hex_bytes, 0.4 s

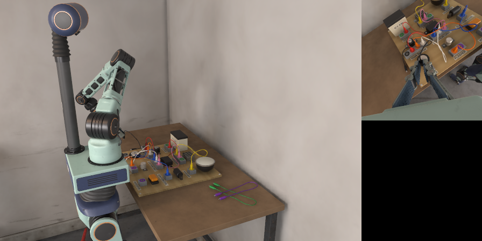R -340 716 1738, 64 77 5, 4 3 -100, 11. Base. Camera 873, 0 35 94, 100 1 0

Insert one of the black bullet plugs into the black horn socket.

6208CFA4B8858F26D9FFF800800800
